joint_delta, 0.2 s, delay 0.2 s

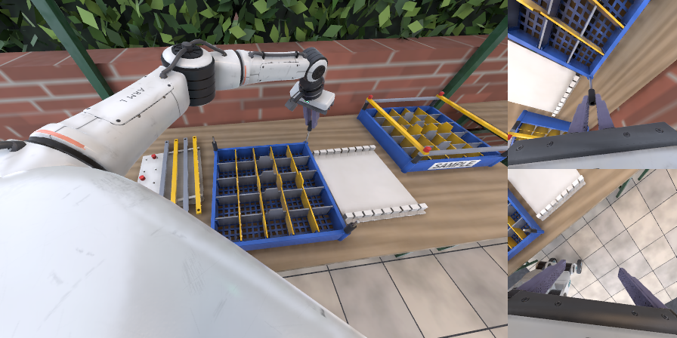R joints 94 77 -66 116 -76 114 47, 350 -370 295, 0 1 -100, -8 -100 -1, 128. L joints 93 18 -101 51 88 -59 26, 729 159 160, 44 -8 -89, 17 99 0, 17. Torso joints 386. Base. Head 33 50. Camera 135 42 550, 54 35 -77, 54 -84 0

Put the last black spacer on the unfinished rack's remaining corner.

L496501498503495505505483 B500500500
